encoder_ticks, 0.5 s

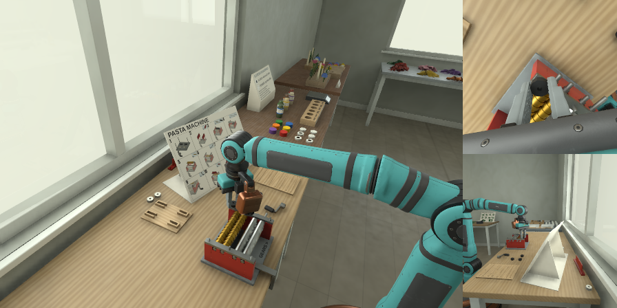R joints 7 -4 102 0 81 -148, 615 -70 114, 0 0 -100, -63 -78 0, 23. Base. Camera 358 576 740, 34 -78 -53, -90 -43 6
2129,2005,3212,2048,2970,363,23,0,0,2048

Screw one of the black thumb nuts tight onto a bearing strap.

2130,2003,3214,2048,2967,1120,0,0,0,2048
